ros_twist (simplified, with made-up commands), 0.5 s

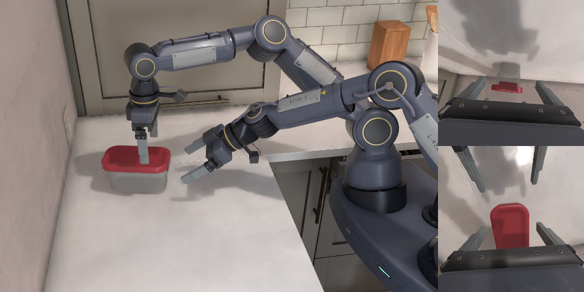R 588 -381 131, 0 0 -100, 43 90 0, 110. L 501 -338 80, 74 -32 -59, 38 93 -3, 110. Camera 777 564 754, -31 -78 -55, -93 37 0

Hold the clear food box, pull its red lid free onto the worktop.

right_twist: {linear: {x: 0.000, y: -0.003, z: -0.054}, angular: {x: 0.00, y: 0.00, z: 0.00}}
right_gripper: {position: 0.110}
left_twist: {linear: {x: 0.134, y: -0.067, z: -0.065}, angular: {x: -0.05, y: -0.24, z: -0.08}}
left_gripper: {position: 0.110}
